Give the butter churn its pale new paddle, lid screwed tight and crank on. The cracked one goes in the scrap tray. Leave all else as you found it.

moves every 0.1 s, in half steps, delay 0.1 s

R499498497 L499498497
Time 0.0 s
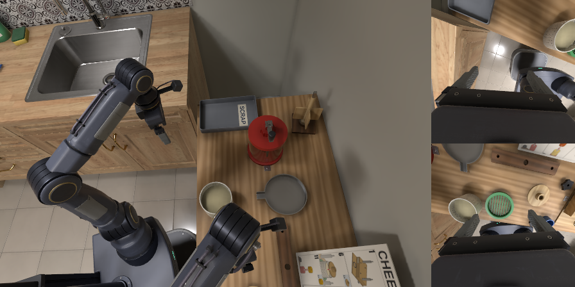C562 R497671268500600500529500404110e449635210 L441664354501600500529500404110e390628299

R499496497 L499496497
R499488497e500490500 L498488499e500490500
R498478499e500478500 L496478499e500478500
R498468499e500466500 L497468497e501466498
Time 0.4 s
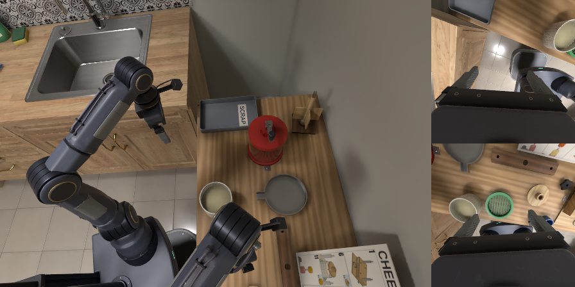C562 R497668268500600500529500404110e449633211 L441661354501600500529499404110e390626299

R499462497e500462500 L499460497e500462500
R499452497e501460503 L499450497e500460504
R499446497e502460505 L499446497e500460506
R498452499e501460503 L499454497e499460504
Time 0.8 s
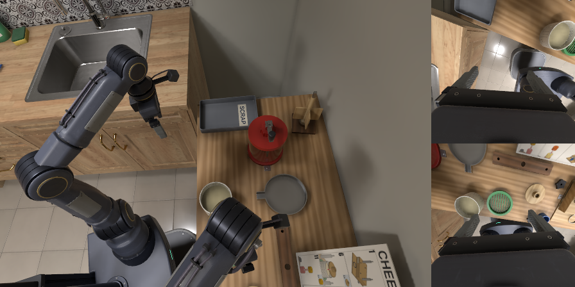C562 R497658268500600500529500404110e449624211 L441651354500600500529499404110e390617299

R498454499e502458501 L498454499e499458502
R499458497e500458500 L498456499e500458500
R499456497e500458500 L499454497e500458500
R497460497e501458498 L499460497e500460500
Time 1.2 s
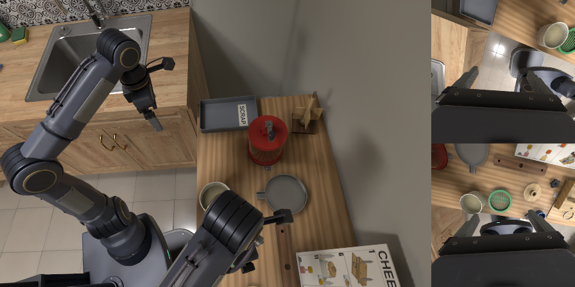C562 R497648268500600500529500404110e449615211 L441641354501600500529499404110e390608300

R499460497e500460500 L499460497e500460500
R499460497e500460500 L497460497e501460498
R498458499e500460500 L496458499e500460500
R499456497e500460500 L499456497e499460502
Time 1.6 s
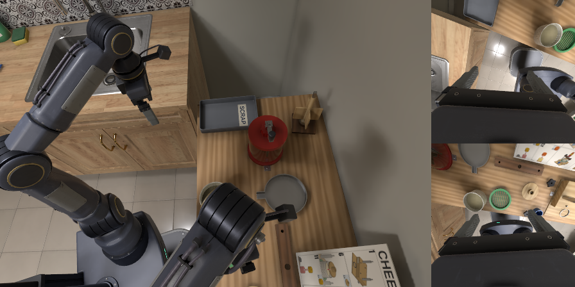C562 R497640268500600500529500404110e449606211 L441633354500600500529499404110e390599299

R499458497e500458500 L499458497e500458500
R499460497e500458500 L499460497e500458500
R499456497e500458500 L499456497e500458500
R498458499e500460500 L496458499e500460500
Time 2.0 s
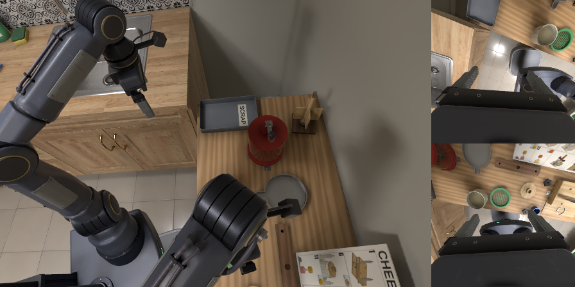C562 R497631268500600500529500404110e449597211 L441624354500600500529499404110e390590300

R498458499e500458500 L496456499e500458500
R497458497e500458500 L499458497e500458500
R497456497e500458500 L499456497e500458500
R499458497e501458498 L499458497e500458500
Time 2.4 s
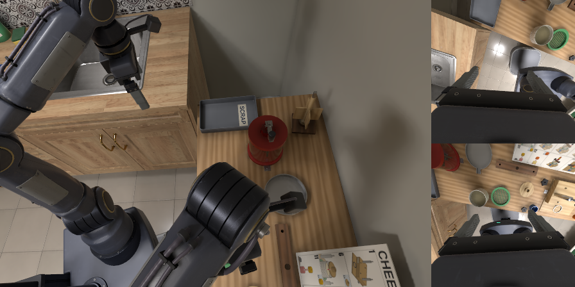C562 R497621268500600500529500404110e449588211 L441614354500600500529499404110e390581300

R499464497e501458498 L497464497e499458497
R499474497e500460496 L497474497e500462494
R497484497e499476497 L499484497e500476496
L499492497
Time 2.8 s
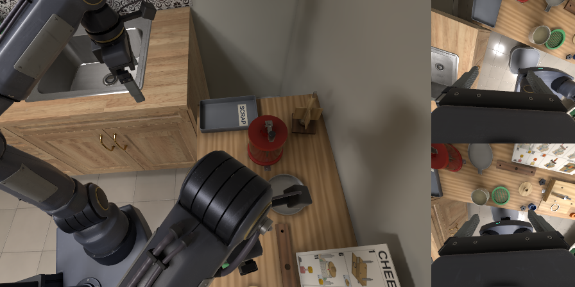C562 R497616268500600500529500404110e449580210 L441609354501600500529499404110e390573299

hold
hold
hold
hold
B501504499
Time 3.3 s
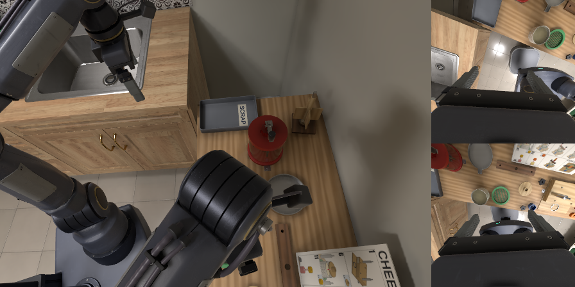C562 R497616268500600500529500404110e449580210 L441609354500600500529499404110e390573299

B504513497
R499498502 B509525495
L498500506 B513537493
B516546491
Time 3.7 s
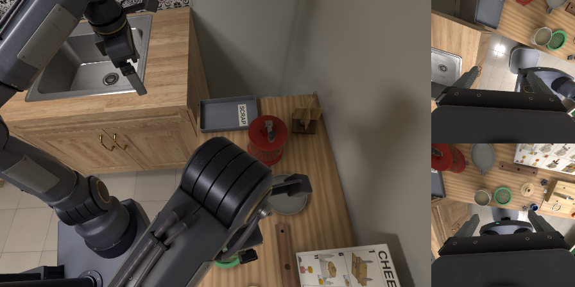C562 R498615276500600500527500404110e449580220 L443608363500600500527500404110e391573309

B518552490
B520558489
B521560488
B521561488
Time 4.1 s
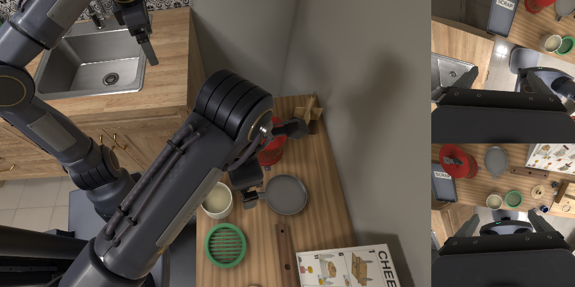C562 R500616299500600500524500403110e450580244 L448608387500600500524500403110e395573335

B520558489
B518551490
B515544491
B512534493
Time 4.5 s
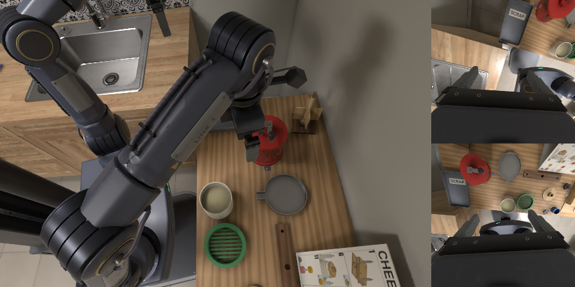C562 R504616320500600500521500402110e451580266 L455609410500600499521499402110e399573359

B509525495
B505513498
hold
hold
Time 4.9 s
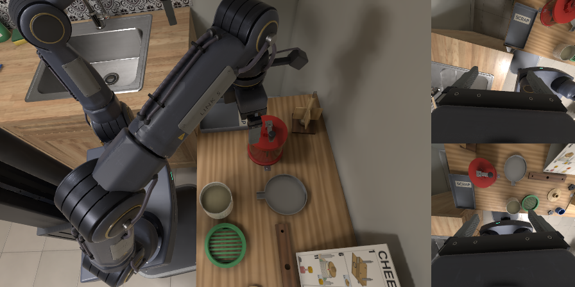C562 R505616326500600500520500402110e452580273 L456609417500600499520499402110e401573366

hold
hold
hold
hold
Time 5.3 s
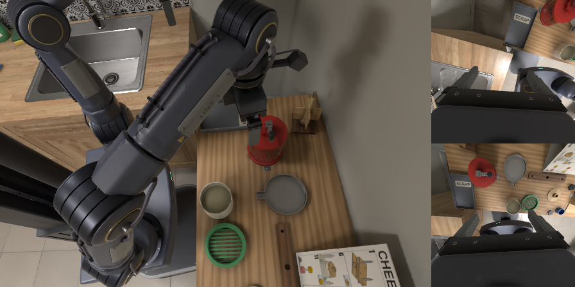C562 R505616326500600500520500402110e452580273 L456609416500600499520499402110e401573366

hold
R506514511500482500460 L501508492500520500460
R519534529500460500460 L507522488502542501500
R531554547500436500460 L514536482502566501500
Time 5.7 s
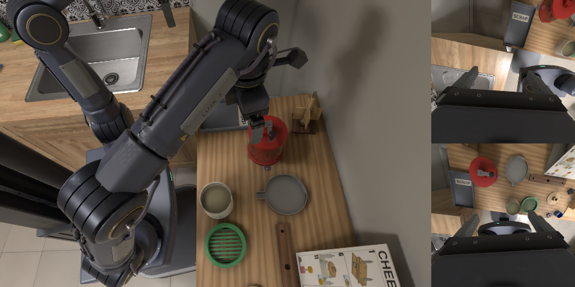C562 R507619329500600500535500406110e454581275 L457611415500600500505500400110e399573367

R537566558500420500500 L518542477500584500500e479502515
R542576566503410499500 L519548473498596499500e482504519
R545580570503406499500 L519552473500600500500e484504524
R545582570501404498460 L520552471500602500500e487506527
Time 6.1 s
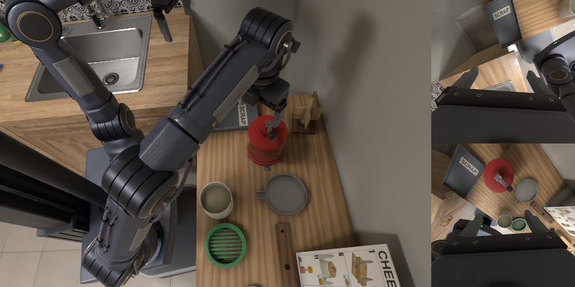C562 R516635343500600500584500446080e465591286 L462622410500600500441500420110e395574371

R541584566501410498472 L522552472500602500500e491506529
R533590552501428498500 L521550474500600500500e494508532
R524592537500446500500 L520550471500600500500e497508535
R512584518502472501500 L520550471500600500500
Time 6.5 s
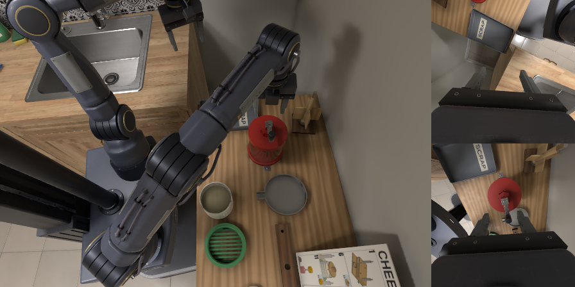C562 R524655355500600499600500499052e473603296 L467633405500600500401500483070e393575377

R503574503503490499500 L520552471500602500500
R497558497 L520550471500600500500
R497552497 L520550471500600500500
R499546497 L521548474498596499500
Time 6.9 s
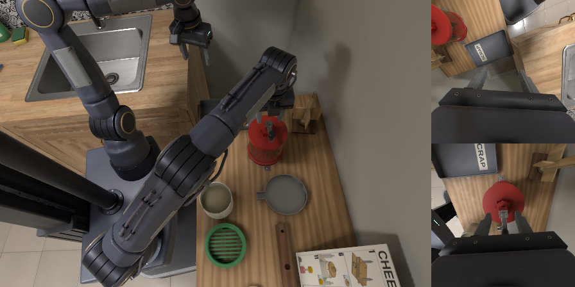C562 R524669356500600500600500503052e475604295 L472645399499600500417499556070e395578387

R499536497 L518542477498586499500e516526558
R499518497 L512532481500564500500
R499504497 L507520488501540498500
L503508493501522498500
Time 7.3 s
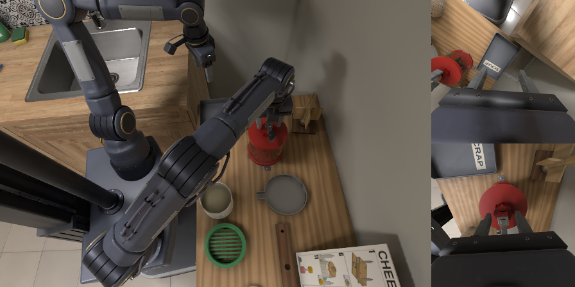C562 R524675356500600500600500503052e476605295 L475653395500600500455500589070e397583397

R497498497
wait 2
L499498497
hold
R497498497
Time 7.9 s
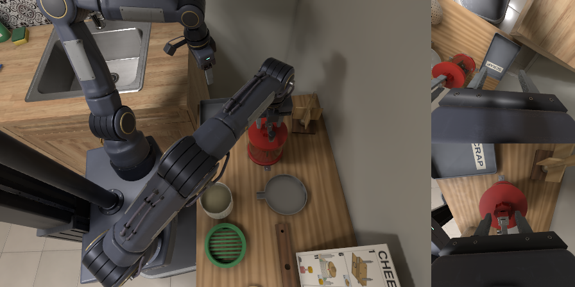C562 R524675356500600500600500503052e476605295 L475653395500600500458500591070e398583397

hold
R497496497
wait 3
R500498496500500500460
R500496494500500500460
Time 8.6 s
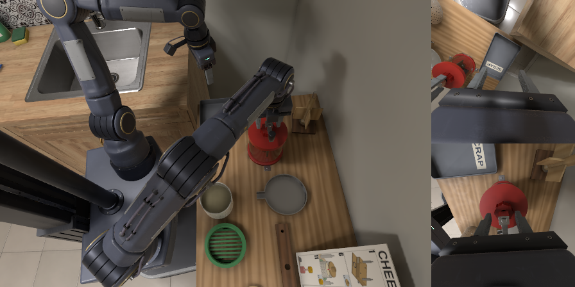C562 R524674356500600500600500503052e476605295 L475653395500600500457500591070e398583397

R500496494500500500460
R500498496500500500460
R499500497500500500469
hold
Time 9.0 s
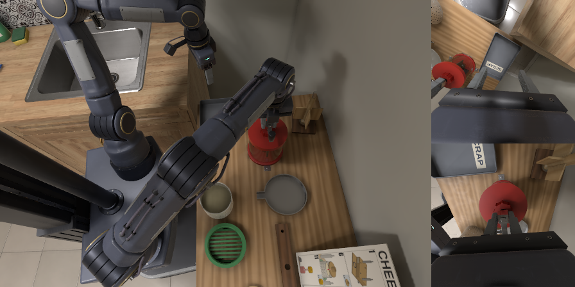C562 R524674356500600500600500503022e476605294 L475653395500600500457500591070e398583397

hold
R497498497
R497488497
R499474497
R499454497
R499442497 L500498496
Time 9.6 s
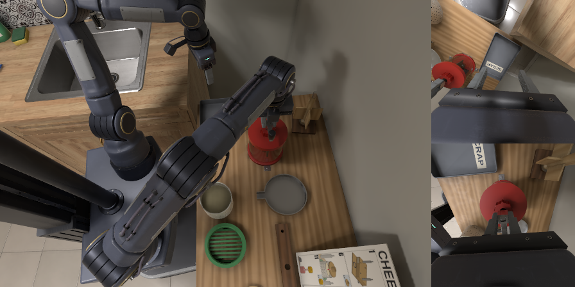C562 R524671355500600500600500503022e475604294 L475653395500600500457500591070e398583397

R499438487 L516498483
R504438469 L537498467
R511450435 L560498446
R514462405 L579498432
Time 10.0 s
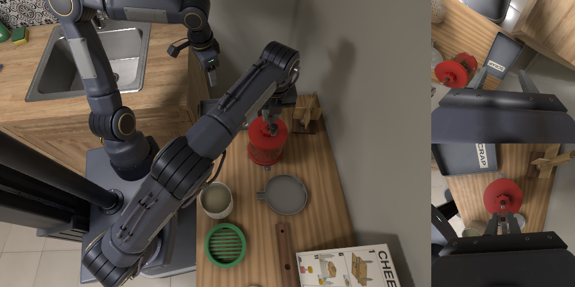C562 R525658351500600500600500503022e474599289 L481653391500600500457500590070e407588405

R517470386 L589500423
R518472380 L593500419
R518472378 L593498419
R518472380 L590498420499502497500
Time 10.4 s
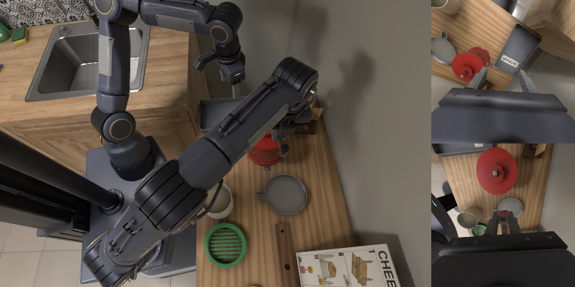C562 R529652327500600501600500503022e471591271 L501653375499600500457500591070e433598407

R518478380 L589504422
R516492384 L583510428
R516518395 L566532442
R513544415 L541554462e553538480
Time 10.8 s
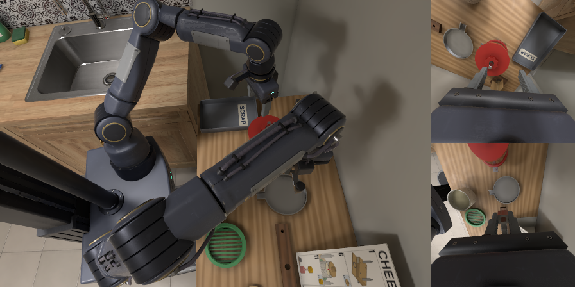C562 R534649301500600501600500503022e468587257 L520655359499600500458500591070e453605397

R508548443 L519570484
R504538469 L506578496
R498520488 L497574501
L497564501
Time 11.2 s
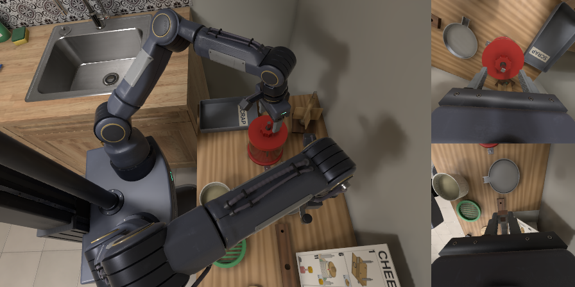C562 R536659291500600500600500503022e468587253 L524671355500600500458500591070e458612398

L496550499500502500500
L497540501
L497522501
hold
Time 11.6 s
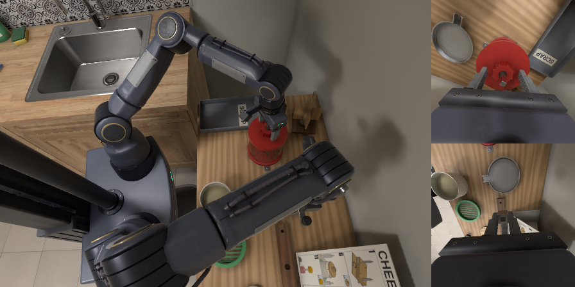C562 R536659290500600500600500503022e468587253 L524682356500600500459500591070e459614399

hold
hold
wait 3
R497500501 L498496499
hold
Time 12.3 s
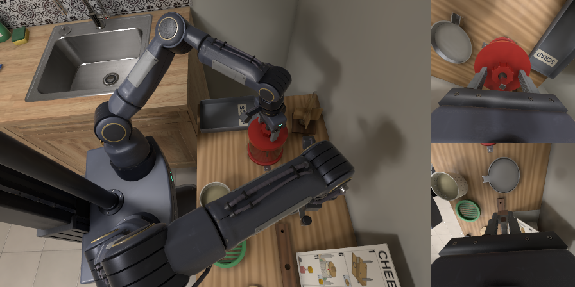C562 R536659291500600500600500503022e468587253 L524682355500600500459500591070e459614399

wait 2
L498500499500500500460
L499502497500500500460
L499500497500500500460
hold
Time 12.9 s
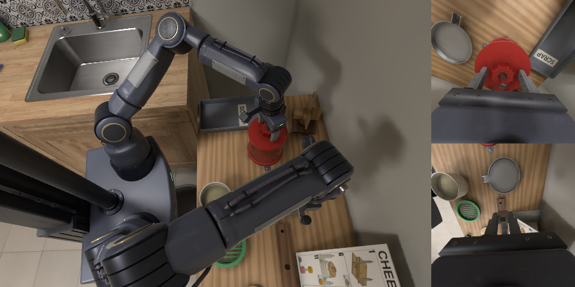C562 R536659291500600500600500503022e468587253 L524682355500600500459500591070e460615399

hold
L498498499500500500460
L498498499500500500490
L498498499500496500490
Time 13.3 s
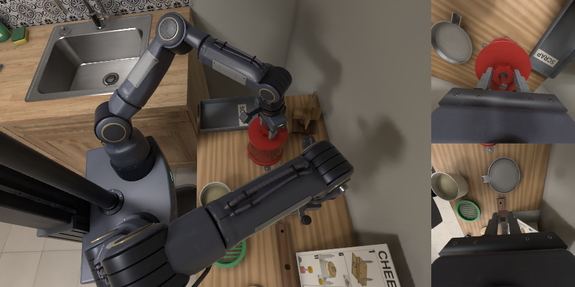C562 R536659291500600500600500503022e468587253 L524682355500600500459500591046e460614399

L498498499500480500490
L498498499501458498500e501500498
L498498499501428498500
L498498499501402498500
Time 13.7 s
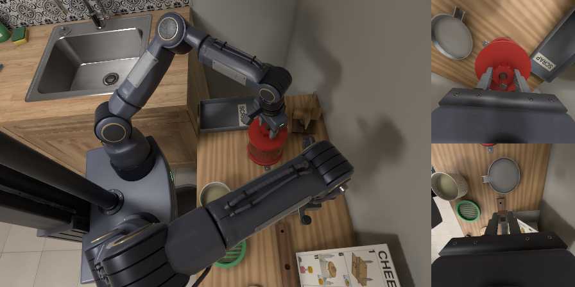C562 R536659291500600500600500503022e468587253 L524682355499600500440500580046e459614398

L498498499501394498500
L497498501501392498500
L497498501501392498500e496484488
L497498501501392498500
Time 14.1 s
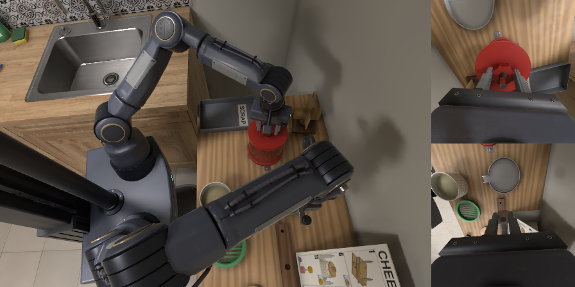C562 R536659291500600500600500503022e468587253 L524682355499600500401499513046e458609395

L496498500501390498500
L496498500501392498500
L496498500501394498500
L494498500503392499500e496486483
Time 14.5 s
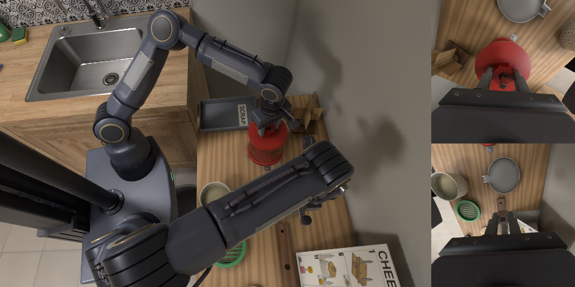C562 R536659291500600500600500503022e468587253 L525682355499600499423499437046e457605391

L494498500503394499500
L494498500503394499500
L492498499503394499500
L492498499503392499500
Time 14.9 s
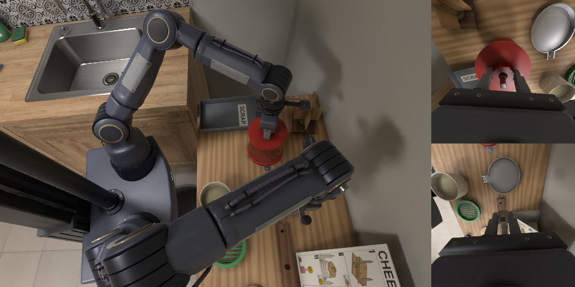C562 R536659291500600500600500503021e468587253 L525682355500600499491499400046e456601387

L492498499502390501500
L493498497502394501500e499490480
L493498497502392501500
L493498497500392500500
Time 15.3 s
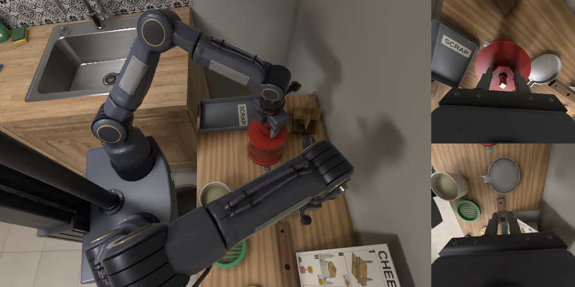C562 R536659291500600500600500503021e468587253 L525682356501600500567499426046e454598383

R498498499 L493498495500392500500
L493498495500392500500
L493498495500394500500
L493498495500396500500
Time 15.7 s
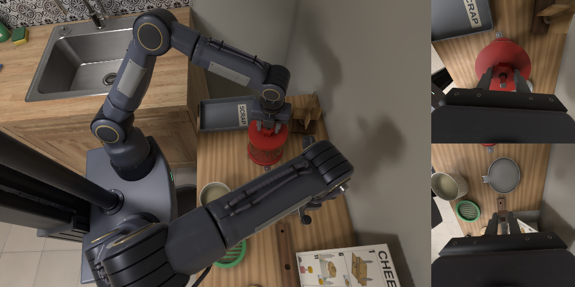C562 R536659291500600500600500503021e468587253 L525681356500600500600500499046e453595377

L496498494500412500500e502496484
L496498494500432500500
L496498494500464500500
L496498494500488500500
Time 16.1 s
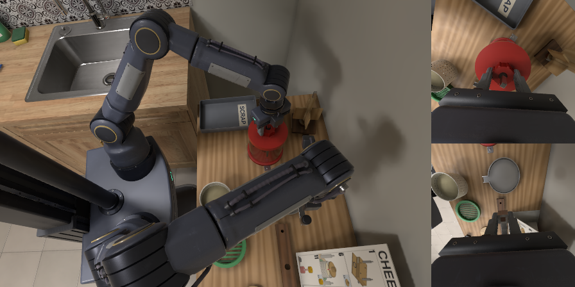C562 R536659291500600500600500503021e468587253 L524681356500600500584500555046e453594374

hold
hold
L498498499500500500500
hold
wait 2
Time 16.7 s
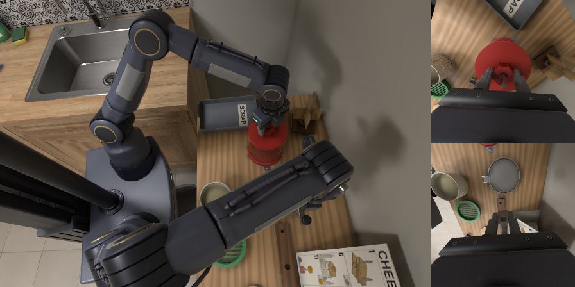C562 R536659291500600500600500503021e468587253 L524681356500600500582500557046e453594374

L498498499500500500500
hold
hold
hold
L498498499500500500516
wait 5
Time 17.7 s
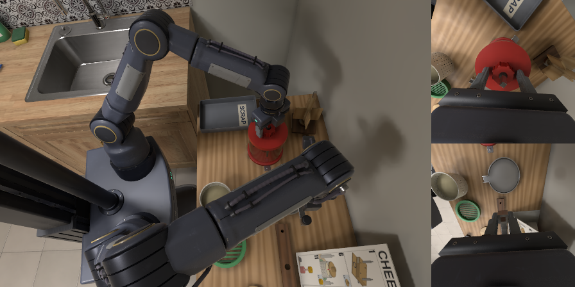C562 R536659291500600500600500503021e468587253 L524681356500600500582500557062e453594374

L497500501500508500500
L496500499500532500500
L497500497500558500500
L497498497500580500500
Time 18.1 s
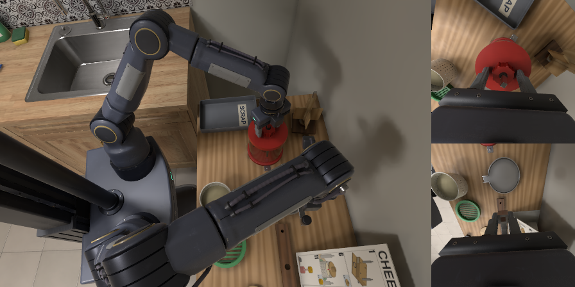C562 R536659291500600500600500503021e468587253 L524681355500600500593500536062e453594375

L498498499500594500500
L498498499500602500500
L497498501500602500500e507516526
L497498501499600502500
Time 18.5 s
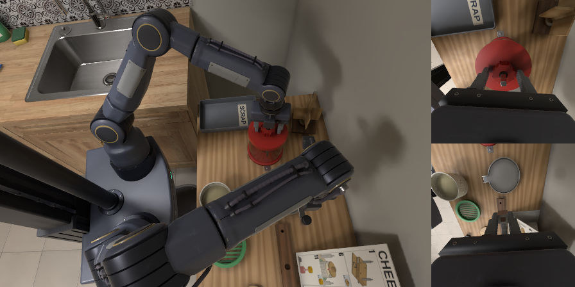C562 R536659291500600500600500503021e468587253 L524681355500600500594500465062e454596380

L497500501499602502500
L498500499500602500500
L498498499500600500500
L498498499500600500500e508518523
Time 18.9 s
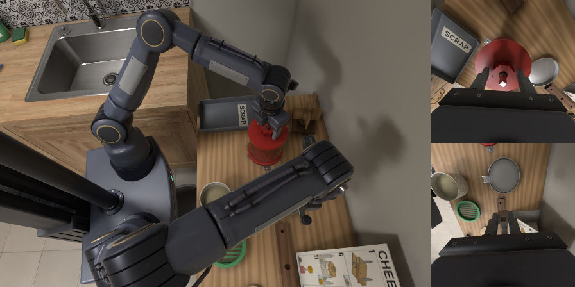C562 R536659291500600500600500503021e468587253 L524681355500600500543500410062e455599384

L498498499500602500500
L497500501500602500500
L498500499500602500500
L498498499500600500500
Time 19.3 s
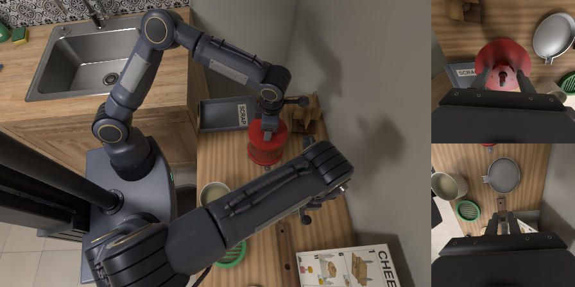C562 R536659291500600500600500503021e468587253 L524681355500600500468500405062e456602389

L498498499500600500500e507522520
L497498501500602500500
L497500501500602500500
L498498499500602500500
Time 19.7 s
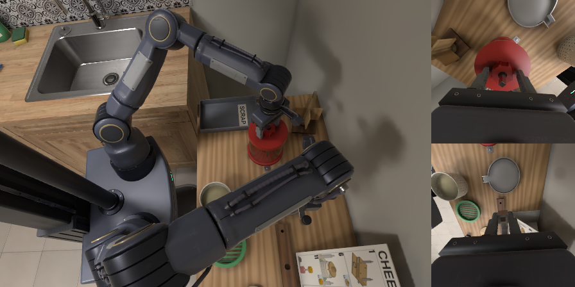C562 R536659291500600500600500503021e468587253 L524681355500600500411500454062e457606393

L498498499500602500500
L498498499501600498500e509522516
L498500499500602500500
L497500501502602501500
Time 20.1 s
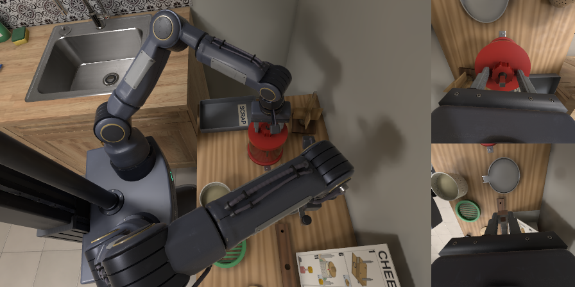C562 R536659291500600500600500503021e468587253 L524681355500600500404500529062e458610396

L498498499500596500500
L498498499500586500500e507520514
L498498499500566500500
L498500499500536500500
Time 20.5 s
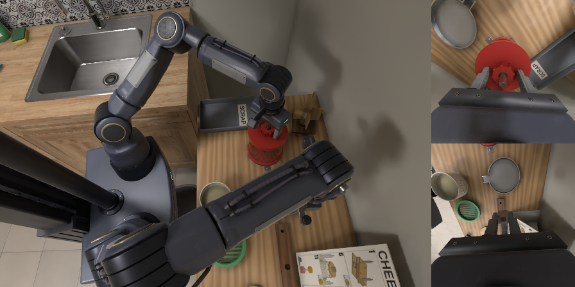C562 R536659291500600500600500503021e468587253 L524681355500600500439500579062e459614399

L498500499
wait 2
L498498499500500500460
L498498499500500500460
L498498499500500500460
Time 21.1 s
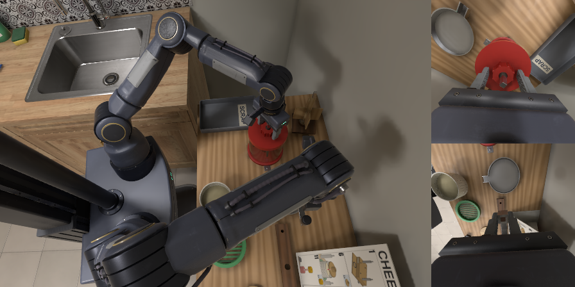C562 R536659291500600500600500503021e468587253 L524681355500600500443500582062e459614399

hold
L497498501501500498460
L498498499501500498460
L498498499500496500490
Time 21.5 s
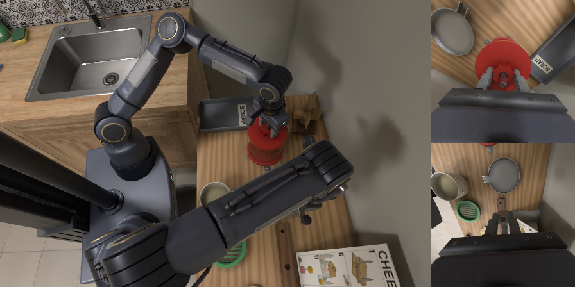C562 R536659291500600500600500503021e468587253 L524681355500600500443500582046e459614399

L498498499500478500490
L498498499500456500490
L498498499501428498500
L497498501501404498500e496486490
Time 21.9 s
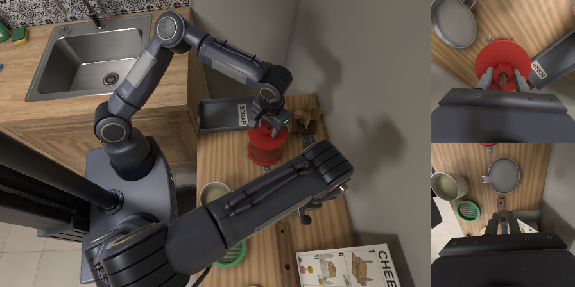C562 R536659291500600500600500503021e468587253 L524681355500600500420500560046e459612397

L497498501501394498500
L497498501501390498500
L497498501501392498500
L497496501501392498500
